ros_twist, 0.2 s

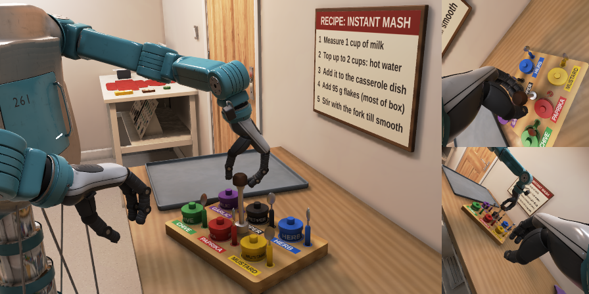R 476 -302 233, 18 30 -94, 47 81 34, 28, tips 15 26 125, 24 68 125, 6 69 125. L 580 58 168, -38 -14 -92, -81 -44 40, 40, tips 15 -20 124, 24 -74 125, 6 -75 126. Base. Camera 762 -817 530, -24 92 -31, 97 23 -5

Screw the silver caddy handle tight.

right_twist: {linear: {x: 0.000, y: 0.000, z: 0.000}, angular: {x: 0.00, y: 0.00, z: 0.00}}
right_gripper: {position: 0.028}
right_thumb: {thumb_x: 0.000, thumb_y: 0.000, thumb_z: 0.000}
right_index: {index_x: 0.000, index_y: 0.000, index_z: 0.000}
right_middle: {middle_x: 0.000, middle_y: 0.000, middle_z: 0.000}
left_twist: {linear: {x: 0.002, y: 0.004, z: 0.001}, angular: {x: -0.09, y: 0.13, z: 1.96}}
left_gripper: {position: 0.040}
left_thumb: {thumb_x: 0.000, thumb_y: 0.000, thumb_z: 0.000}
left_index: {index_x: 0.000, index_y: 0.000, index_z: 0.000}
left_middle: {middle_x: 0.000, middle_y: 0.000, middle_z: 0.000}
cmd_vel: {linear: {x: 0.000, y: 0.000}, angular: {z: 0.00}}
